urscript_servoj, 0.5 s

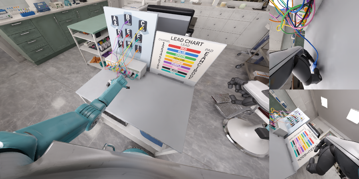R joints -4 26 37 141 56 -68 -16, 418 -357 286, 59 3 -81, 77 27 58, 13, tips 18 27 107, 18 67 107, 7 43 74. L joints 39 2 -24 56 -34 -86 44, 548 293 1, -29 45 -85, -83 -55 -1, 13, tips 18 -27 107, 17 -67 108, 7 -43 74. Torso joints 349. Base. Head 9 52. Camera 129 11 598, 61 9 -79, 15 -99 0
servoj([-0.0766, 0.4564, 0.6439, 2.4682, 0.9736, -1.1904, -0.2724]) # right
rq_move(220) # right
set_thumb([0.018, 0.027, 0.107]) # right
set_index([0.018, 0.067, 0.107]) # right
set_middle([0.007, 0.043, 0.074]) # right
servoj([0.6876, 0.0340, -0.4118, 0.9844, -0.5865, -1.5012, 0.7645]) # left
rq_move(222) # left
set_thumb([0.018, -0.027, 0.107]) # left
set_index([0.017, -0.067, 0.108]) # left
set_middle([0.007, -0.043, 0.074]) # left
set_torso([0.349])
set_base([0.000, 0.000, 0.0000])
set_head([0.1509, 0.9079])

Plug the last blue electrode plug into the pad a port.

set_thumb([0.018, 0.028, 0.106]) # right
servoj([0.6848, 0.0347, -0.4114, 0.9831, -0.5859, -1.4951, 0.7674]) # left
rq_move(239) # left
set_thumb([0.017, -0.032, 0.106]) # left
set_index([0.018, -0.061, 0.108]) # left
set_base([0.000, 0.000, 0.0001])
set_head([0.1497, 0.9079])
